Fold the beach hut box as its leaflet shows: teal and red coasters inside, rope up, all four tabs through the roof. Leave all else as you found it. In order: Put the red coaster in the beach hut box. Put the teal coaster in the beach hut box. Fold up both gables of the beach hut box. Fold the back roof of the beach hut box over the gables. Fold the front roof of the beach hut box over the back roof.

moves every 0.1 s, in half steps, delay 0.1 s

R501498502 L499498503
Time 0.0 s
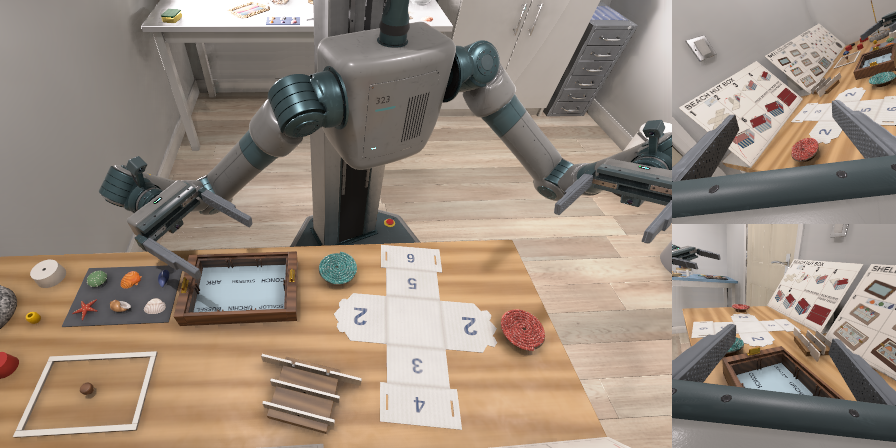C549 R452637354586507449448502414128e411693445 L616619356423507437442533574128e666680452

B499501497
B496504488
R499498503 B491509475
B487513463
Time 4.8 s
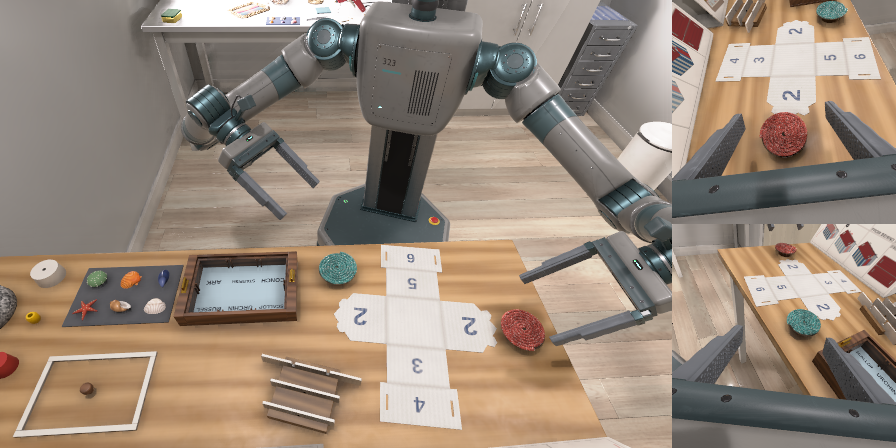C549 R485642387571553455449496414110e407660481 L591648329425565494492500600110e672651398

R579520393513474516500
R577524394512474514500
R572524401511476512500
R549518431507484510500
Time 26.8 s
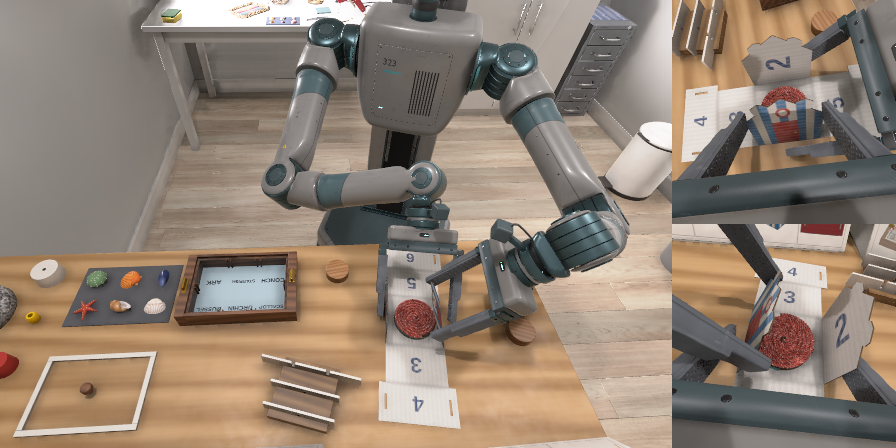C549 R542667334493564424400500509128e473653416 L547655333442581505509500600101e640644379

hold
hold
R501498502500500500497
L497502504501500502517
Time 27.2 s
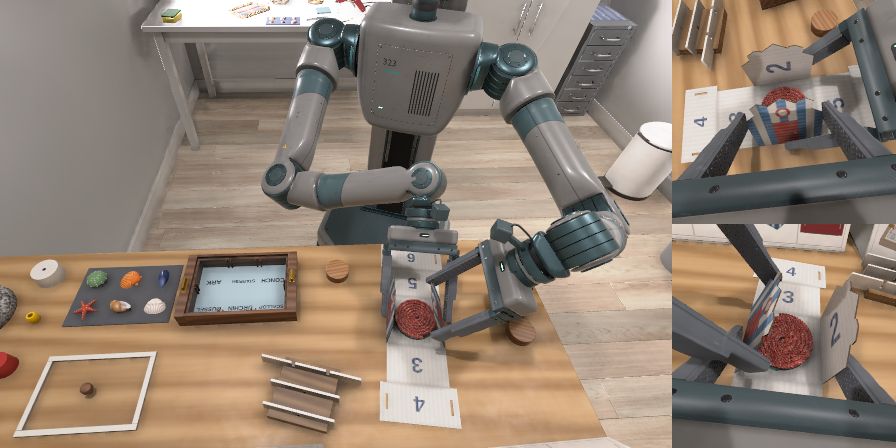C549 R542667334493564424400500509111e473653416 L547655333442581505509500600101e640644379

hold
R498498501499500498500
hold
hold
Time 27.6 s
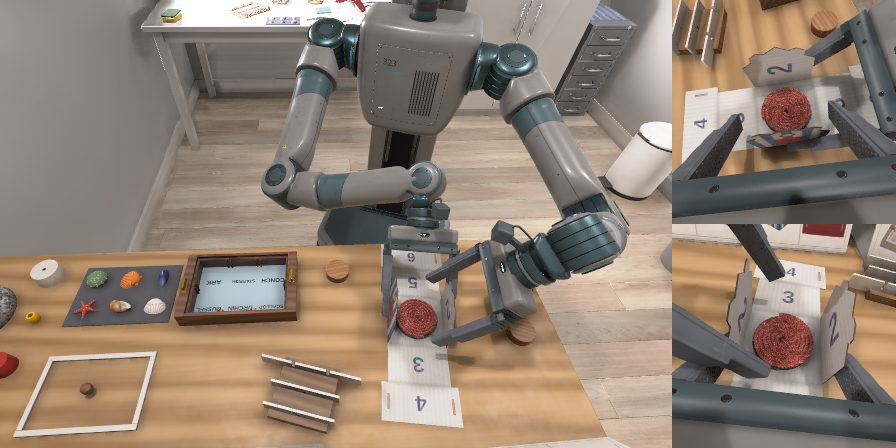C549 R542667334493564423400499508111e473654416 L547655333441581506509500600118e639645379

hold
L525466500498500505500
L551434498498500510471
L574410490500500513500
L576412478501498515460
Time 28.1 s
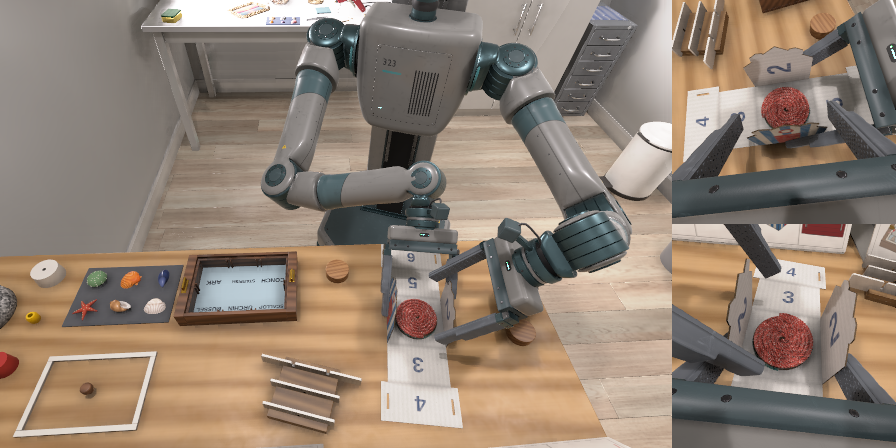C549 R542667334493564423400499508111e473654416 L548654333440580506509499600116e642643380

L562444451501490515471
R495500503 L550476419499482514500
R495486503e487478493 L539508394499476514500
R498468501e485454485 L526536382499472514473
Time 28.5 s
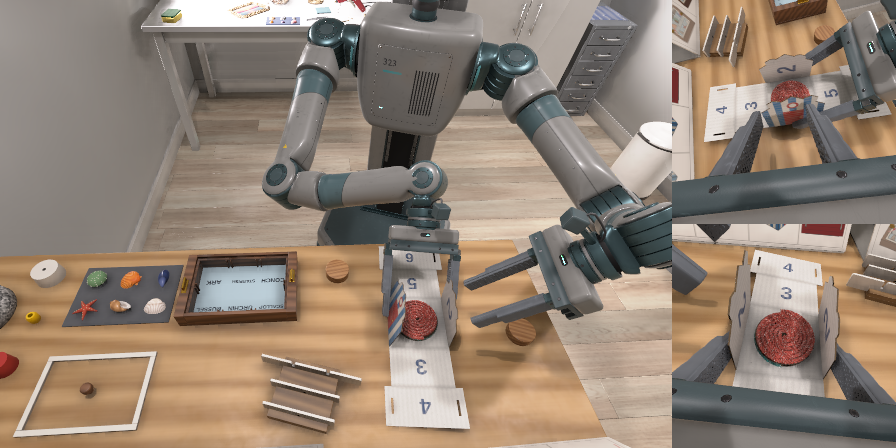C549 R542666334493564424400500509110e473653416 L561642326433574503505500600060e648639380

R498454501e482430478 L515550383498472513500
R499448503e482422478 L508560392498472513475
R499446503e483420480 L499568403497474511500
R499450503e486424482 L490576413498476508500
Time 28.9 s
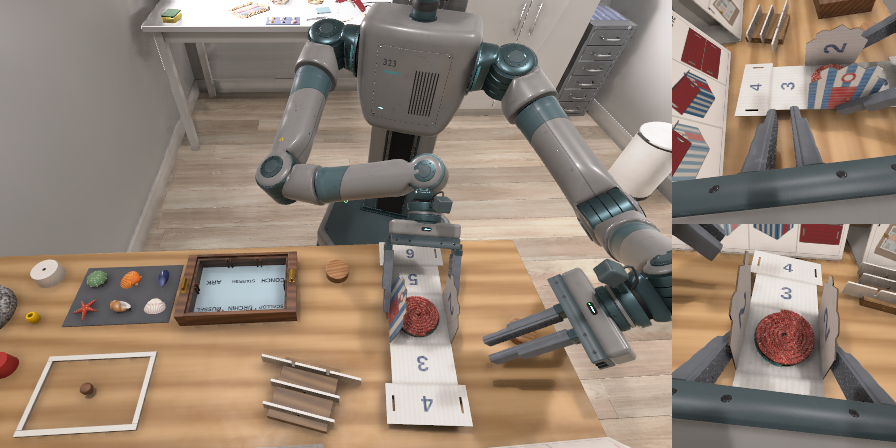C549 R542661334493564423400500509110e471645413 L565648308428569493491500600006e646641380

R499464503e487444489 L484582418497476506500
L477580426497478506500
R498490501 L466560448497484504500
L452534473
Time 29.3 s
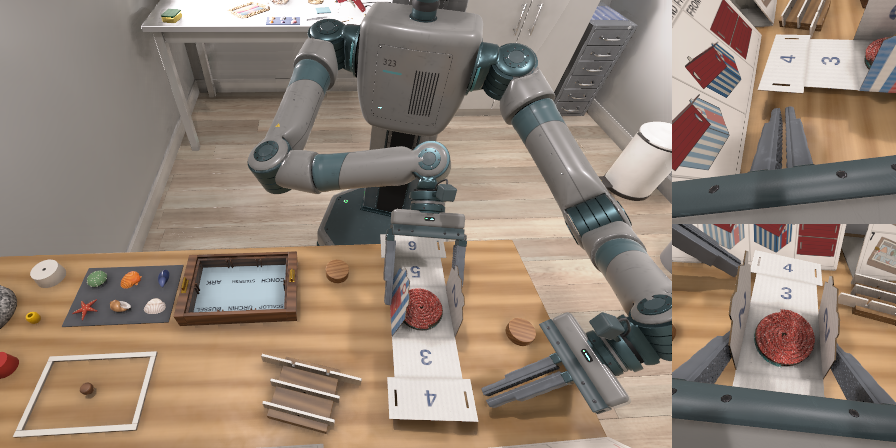C549 R542655334493564423400500509110e469634411 L564659295426565485480499598006e641646380

L443512494
R499500503 L443500503
R499516503e494496501 L458490511
R499534503e488492502 L474480516498504501500
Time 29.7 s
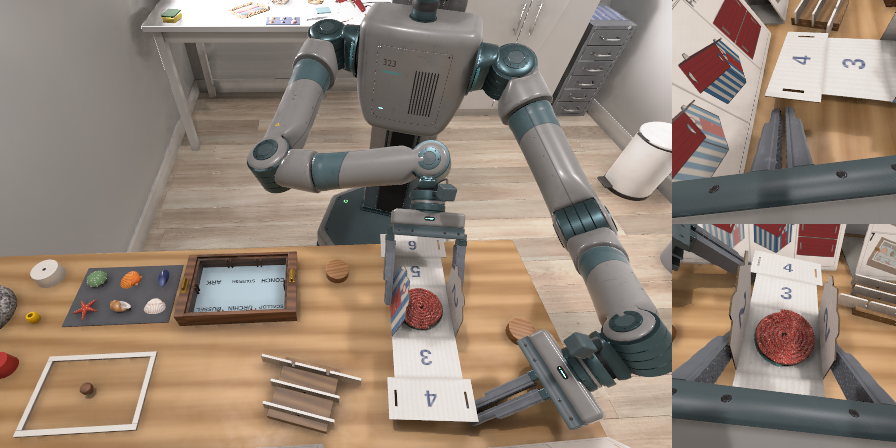C549 R542655334493564424400500509110e469634411 L557665290426564481475500597006e635647379

R497548504e488502504 L489470522498506501500
R499552503 L494464528500510500500
R499548503 L495454537500514500500
R499538503 L497446545500518500500
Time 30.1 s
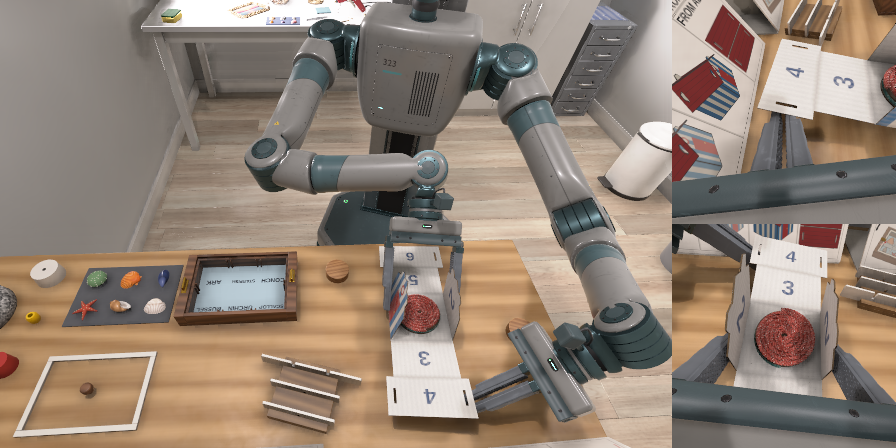C549 R542661334493564424400500509110e467634411 L552662293425564482477500597006e634647379

R499524503 L495436550500520500500
L496432552500522500500
L496430548500526500500
L497428545500530500500
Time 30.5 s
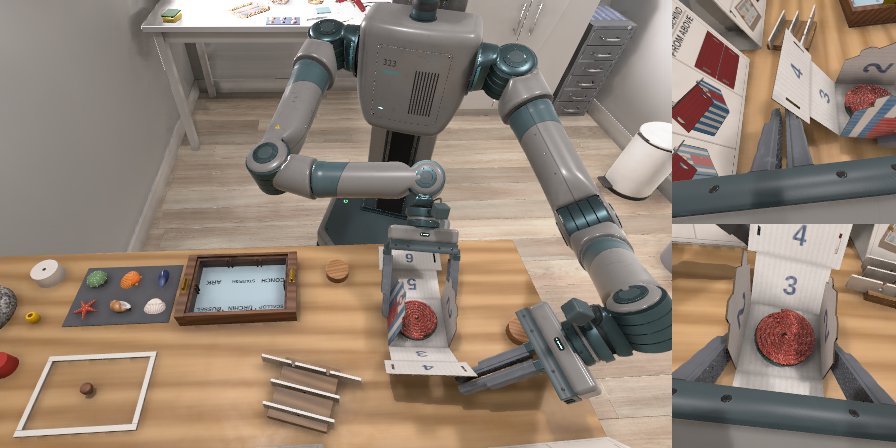C549 R542666334493564423400500509110e467637412 L552653300424564490487500599006e635644378

L496426540500532500500
L494428540500530500500
L475444538500522500500
L454464540
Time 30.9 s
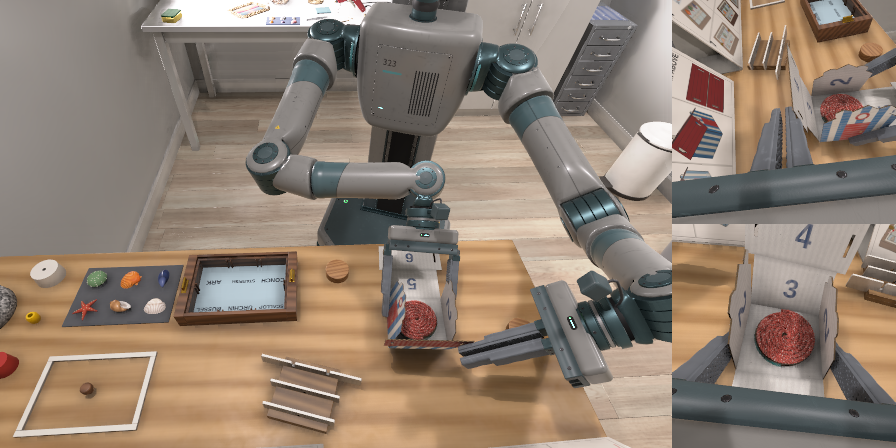C549 R542666334493564423400500509110e467637412 L551643305423564501501500600006e632636375

L435478544
L430486544e476506497
L446490540
R499500503502500499506 L467494536
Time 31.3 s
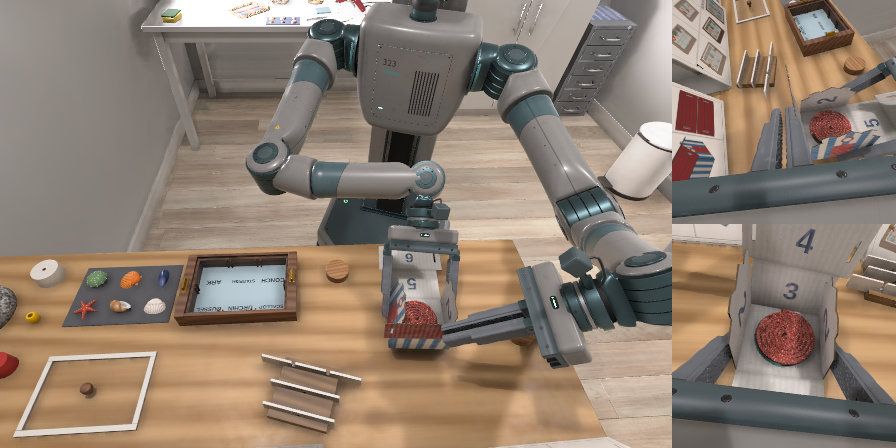C549 R542666334493564423400499509110e467637412 L543637312424564506509501600006e628635374

L486496525
hold
L497498506
hold
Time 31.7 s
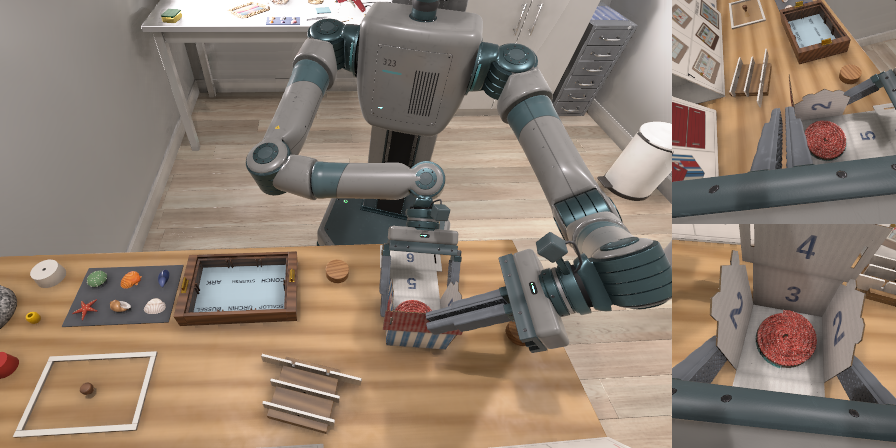C549 R542667334493565424400500509116e467637412 L539637316424564506509501600006e629637375

hold
L499500503
hold
R499498503500500500496
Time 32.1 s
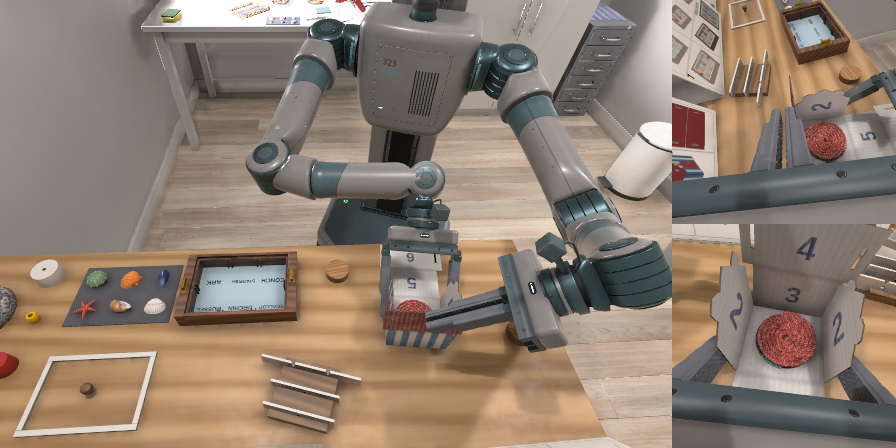C549 R542667334493565424400500509116e467637412 L539637316423564506509500600006e628637375

hold
hold
hold
hold
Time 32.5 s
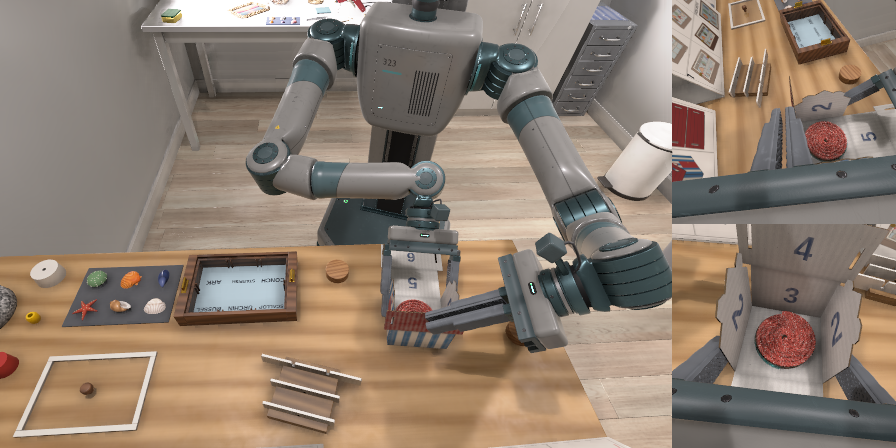C549 R542667334493565424400500509112e467637412 L539637316423564506509500600006e629637375

hold
R499498503497500499504 L502500504
hold
L504502503
R498496501500500500500 L504500503
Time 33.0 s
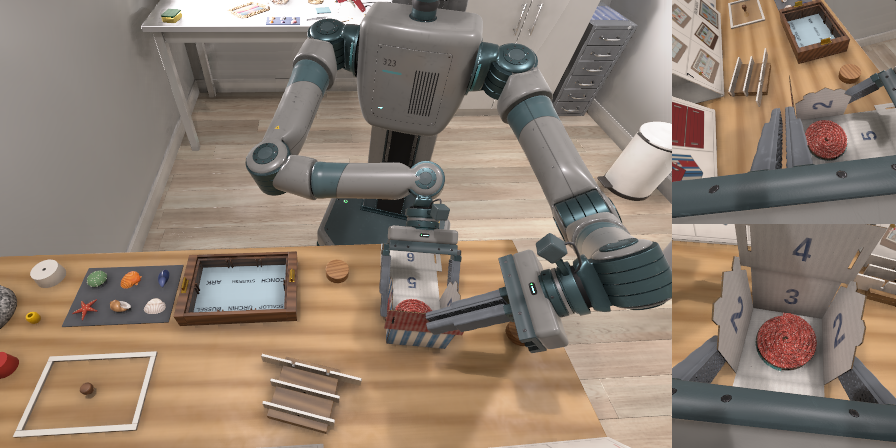C549 R542667334493564423400500509116e467637412 L539637317423564506509500600006e629637375

L505502502
L505500502
R499498503 L504500503
hold
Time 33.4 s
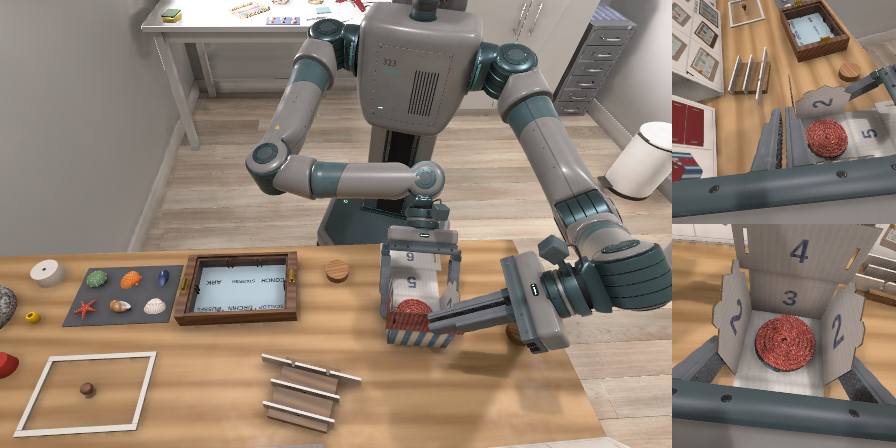C549 R542667334493564424400500509116e467637412 L540638316423564506509500600006e629637375

R499498503500500500496
hold
hold
hold
hold
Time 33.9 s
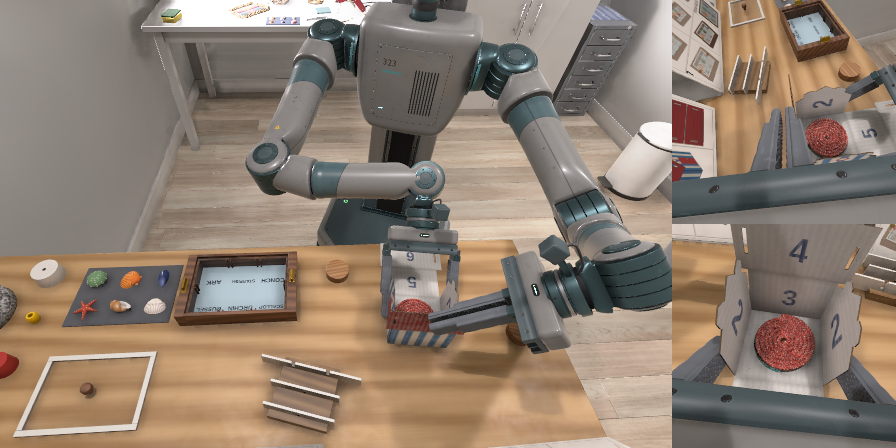C549 R542667334493564424400500509112e467637412 L540638316423564506509500600006e630638375

hold
L503498514
L506500528
L508502536
L506504537
L503508535
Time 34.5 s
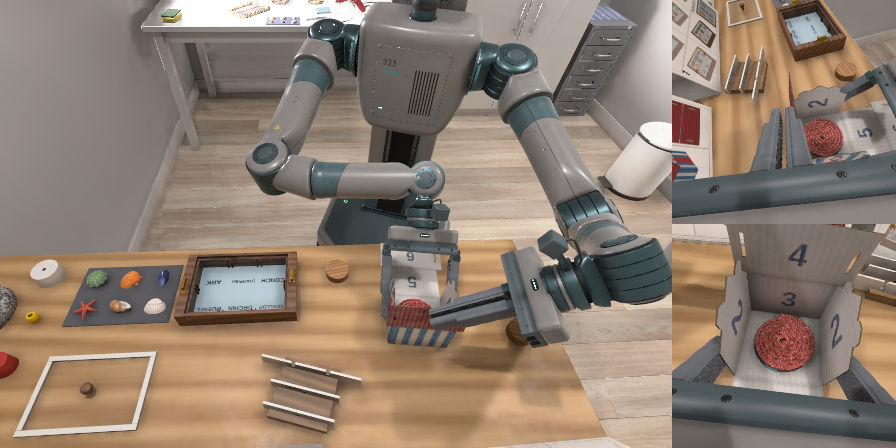C549 R542667334493564424400500508112e467637412 L541638319423564506509501600006e632639376

L502510533
L501514531
L501516527
L501512520
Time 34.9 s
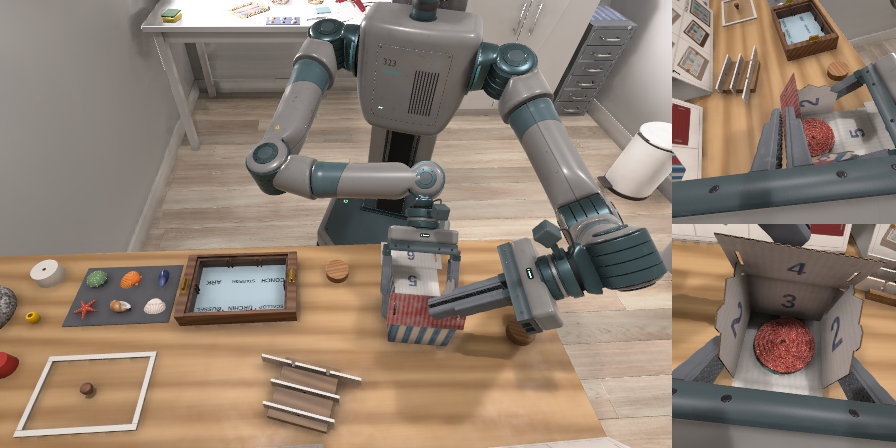C549 R542667334493564424400500508113e467637412 L542639324423564506508501600006e635643378

L499506512
hold
hold
hold
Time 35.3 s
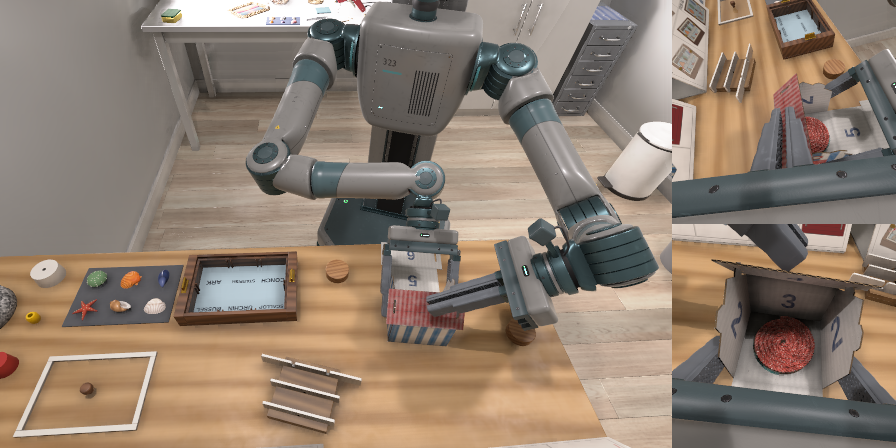C549 R542667334493564424400500508113e467637412 L542641326423564506509500600006e636645379

L499500507
R497498504500500500513 L498504513
L499510514
R499498503 L499514512
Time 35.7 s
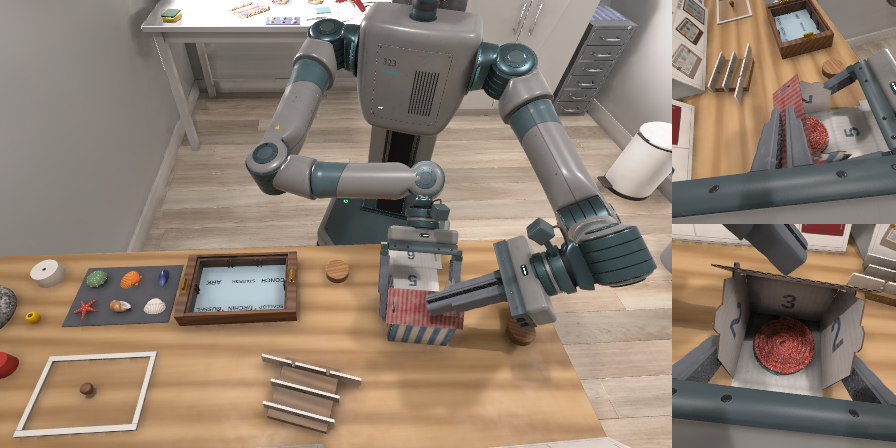C549 R542667334493564424400500508126e467637412 L542642327423564506509500600006e637645379

L499512507
R501496506
R502488530e493490499
R507482560e486464496
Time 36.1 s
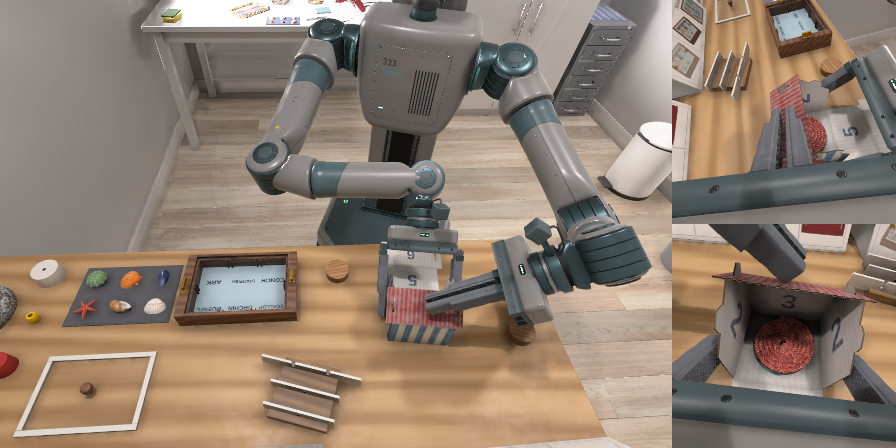C549 R542667334493564424400500508125e467637412 L542643328423564506509501600006e637647380

R507482587502500499500e483442493
R510488601e482424491
R510496608506500499500e486420491
R508502604e495420491
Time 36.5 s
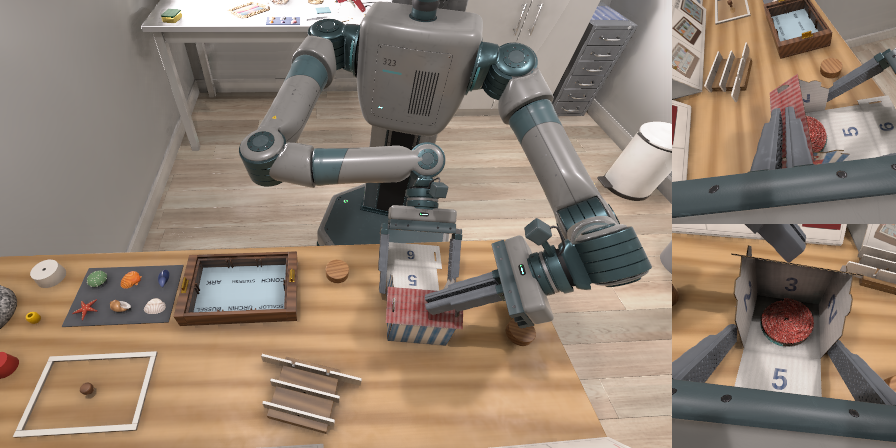C549 R543664347494564424400500508125e464630411 L542643328423564506509500600006e637647380

R504508580507502501500e501442493
R501512549
R500516525
R501514515
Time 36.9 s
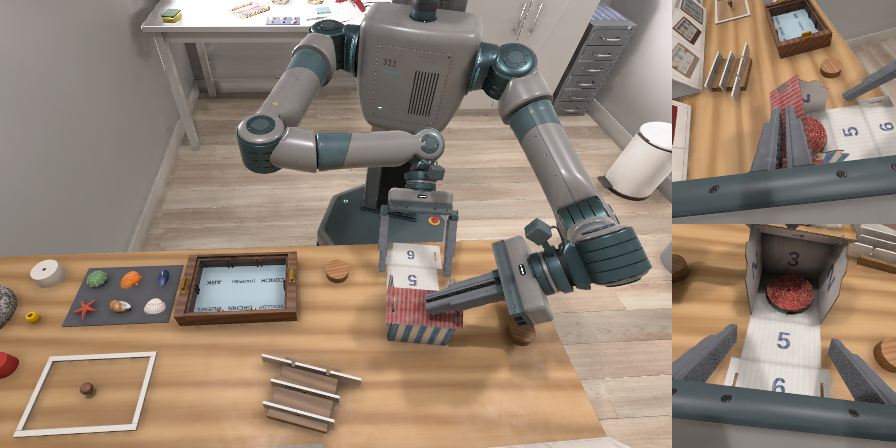C549 R544666359493566425400500509125e464619410 L542643328423564506509500600006e637647380

R500510509
hold
R499502503
R499502503500498500480
hold
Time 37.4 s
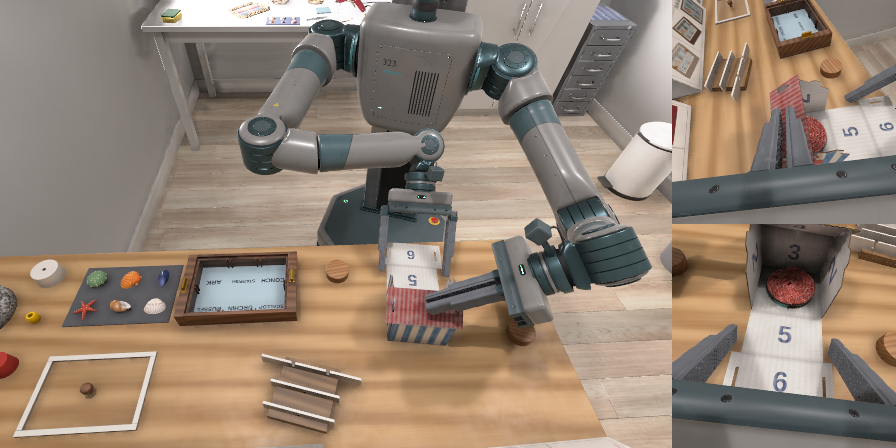C549 R544667360493567426400500509125e464620410 L542643328423564507509500600006e637647380

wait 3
R498502501502500499495
hold
hold
R498502501500500500500
hold
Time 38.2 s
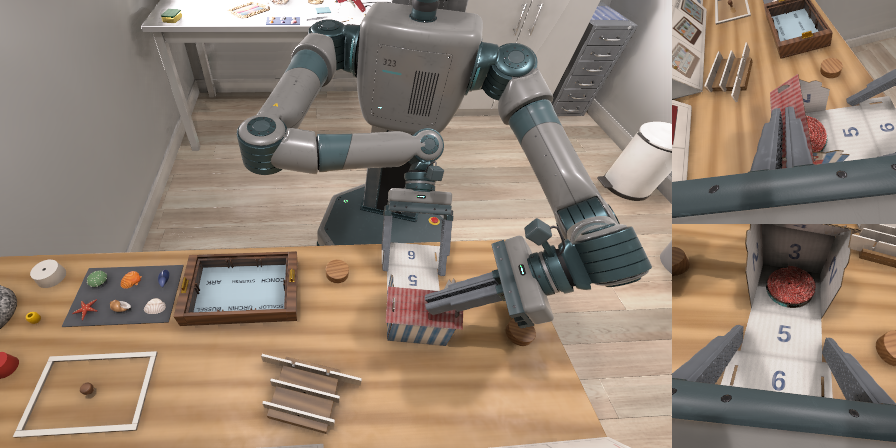C549 R544667361493567426400500509109e464620410 L542643328423564506509501600006e637647380

hold
R499490498512500498500
R498480496524500499500
R498468492533500498500
R498462488535500497500
R498460483532500497500
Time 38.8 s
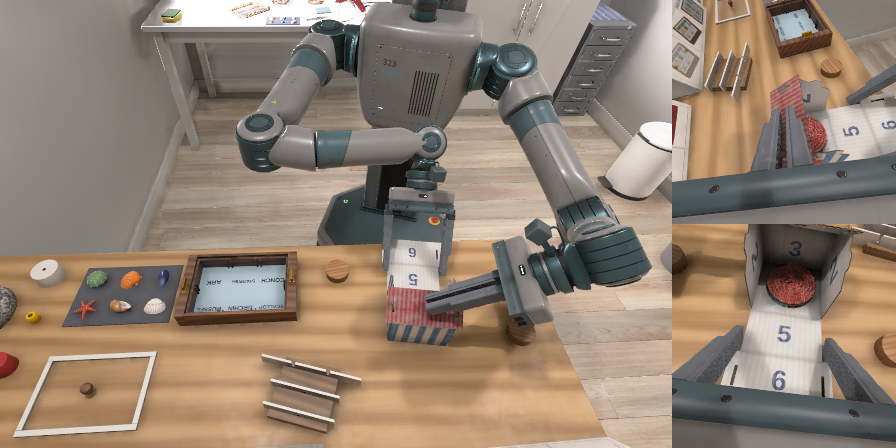C549 R544665360494574433400500509109e464618410 L542643328423564506509500600006e637647380

R496460480530500498500
R497464477526500498500
R497470477521500498500
R498480483
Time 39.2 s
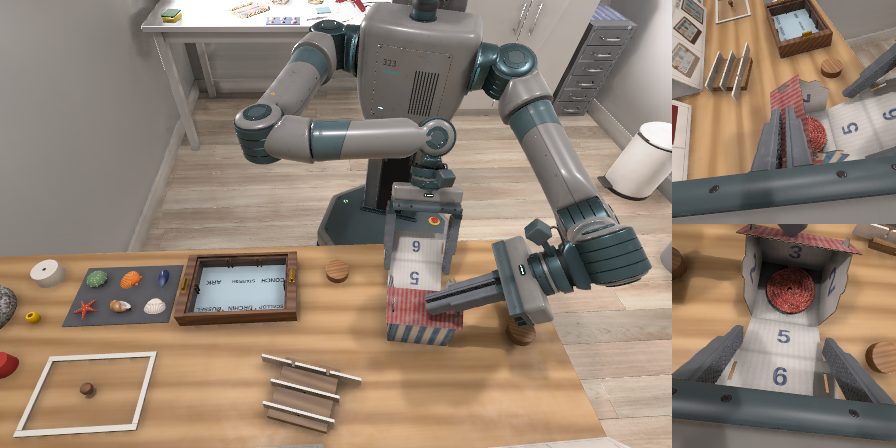C549 R544659357495585448400500508109e465612409 L542643328423564506509501600006e637647380

R498488492506500499513
R499494498
hold
hold
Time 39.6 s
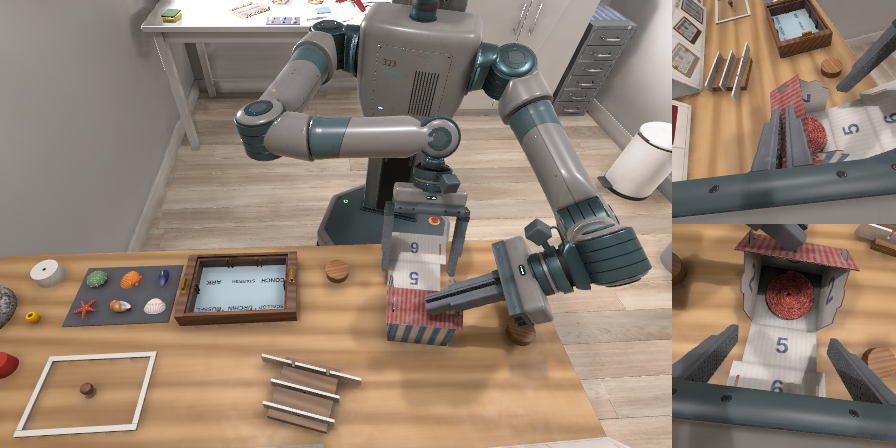C549 R544657355496589454400500508122e466610409 L542643328423564506509500600006e637647380

R499496507496500500500
R503482539487498500500
R508468575474498502471
R515464605467494502500e483460507
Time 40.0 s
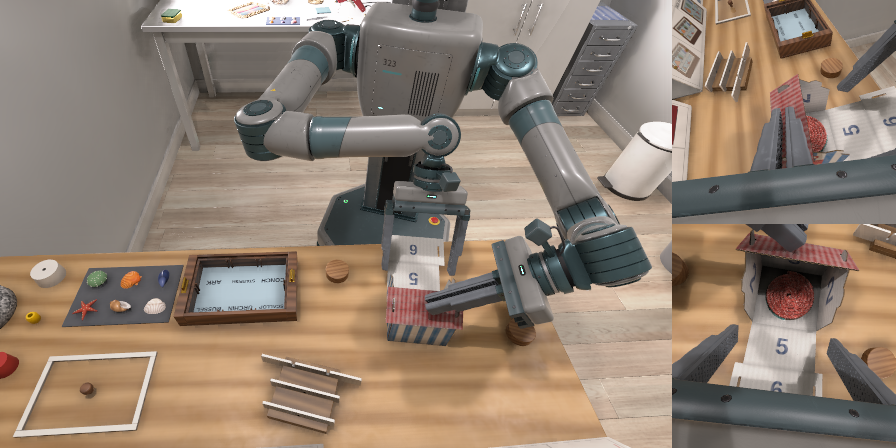C549 R544657355496588453400500508122e466610409 L542643328423564506509500600006e637647380

R520472619465494503460e497438504
R521484620467492502470e513420502
R522496618470492502469e533416498
R517520593474492502500e544424497
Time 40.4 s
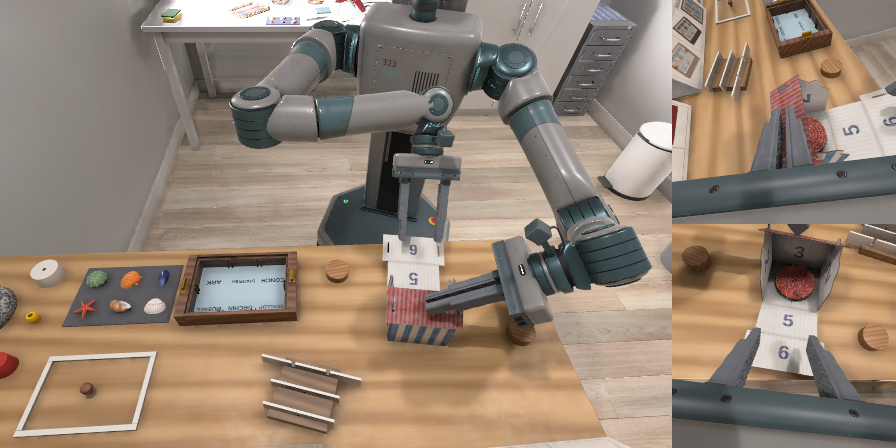C549 R547652373497577436400500505063e465602410 L542643328423564506509501600006e637647380

R511546564480494501473e545460494
R503572532485496501500e536508490
R500582513488496499500e524544490
R498564505491498500500
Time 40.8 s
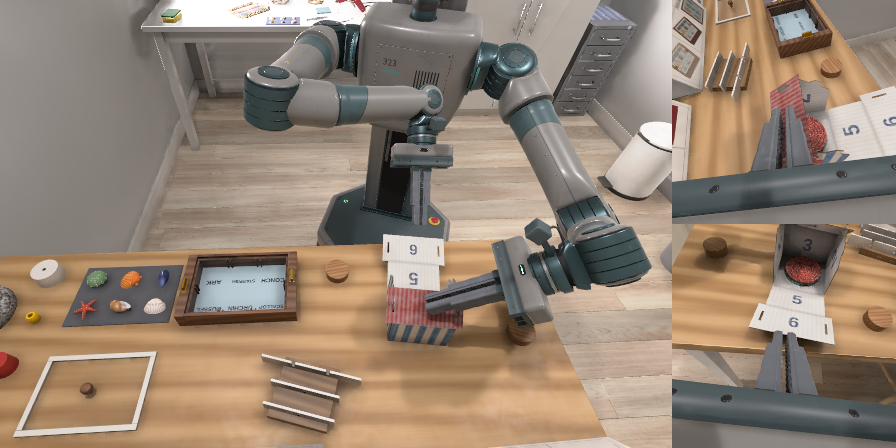C549 R549657385499567426400500501006e472594409 L542643328423563506509501600006e637647380

hold
R499512503
hold
hold
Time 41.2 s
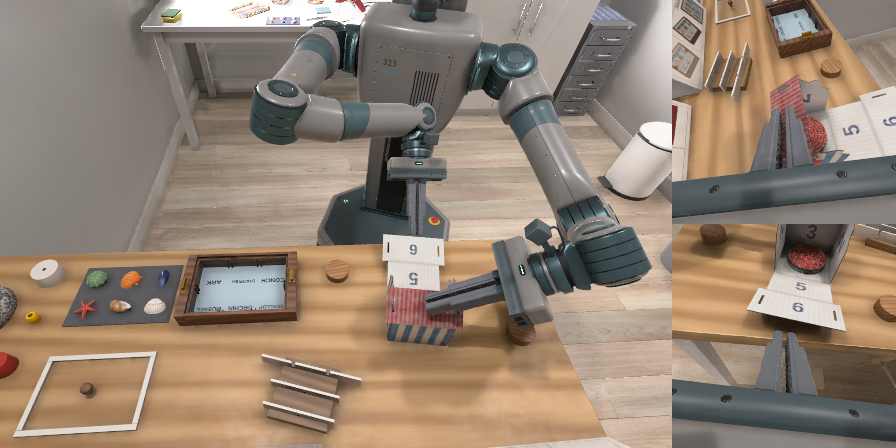C549 R549665386500564423400500500006e474599408 L542643328423564506509500600006e637647380

hold
R499498485
R498498470
R496498454
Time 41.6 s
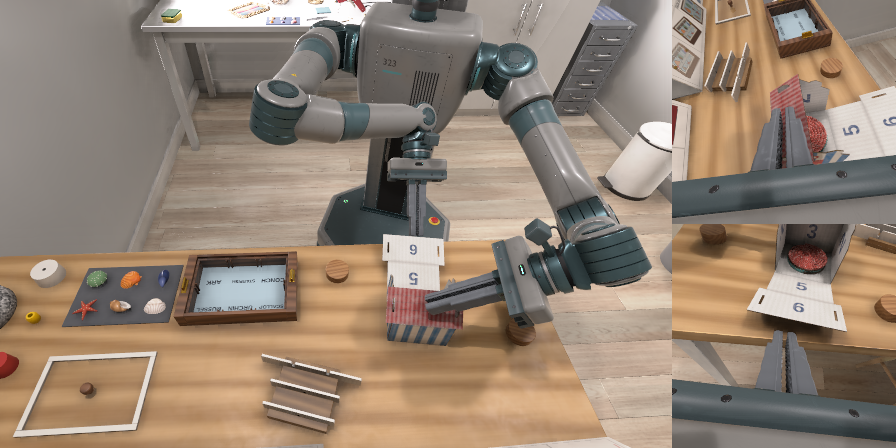C549 R549666385500564423400500500006e474599408 L542643328423564506509500600006e637647380

R497492452
R496468459e475474509
R497440468e477454512
R496420466e474442516
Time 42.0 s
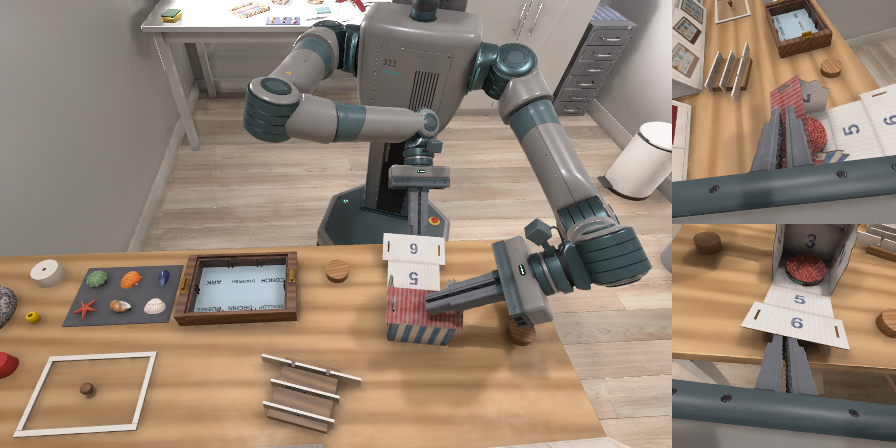C549 R549664377499564423400500500006e471598409 L542643328423564506509500600006e637647380

R494418458e475444518
R493424445e475452518
R492432434e474462516
R492442425e478472514
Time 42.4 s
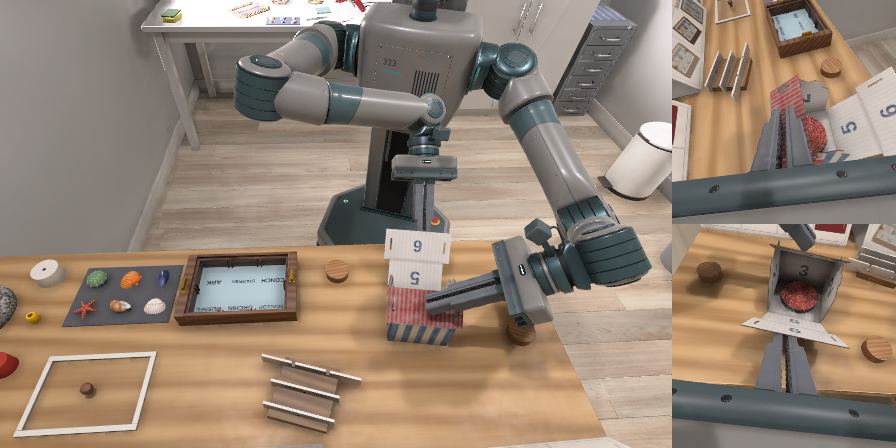C549 R548651370499564423400500500006e467589411 L542643328423564506509500600006e637647380

R491452419499498498500e477482512
R490464417499494498500
R491476419499488498500
R489490429
